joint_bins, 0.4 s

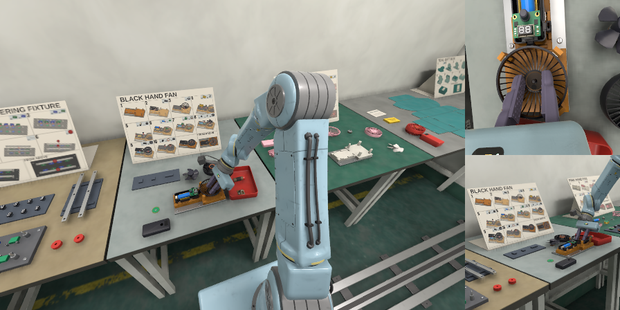R joints 17 29 18 121 30 55 32, 468 98 39, -7 64 -76, 99 11 -1, 24. Torso joints 389. Base. Camera 18 158 585, 71 -24 -66, -32 -95 0

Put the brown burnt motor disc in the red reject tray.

129 123 128 128 126 133 129 64 128 128 128 128
